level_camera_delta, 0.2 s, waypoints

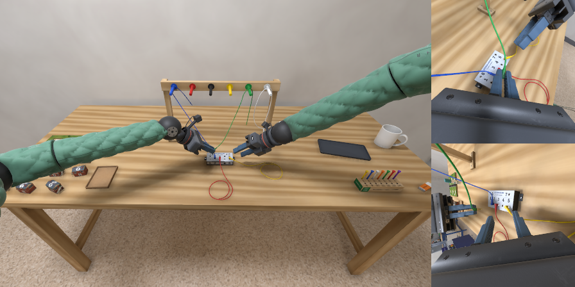R 103 562 643, -71 67 23, 70 65 29, 40. L -18 547 644, 72 66 20, 30 -3 -95, 7. Camera 645, 0 62 78, 100 0 0

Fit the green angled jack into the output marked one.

R503502502500501499500 L499504505488469509493
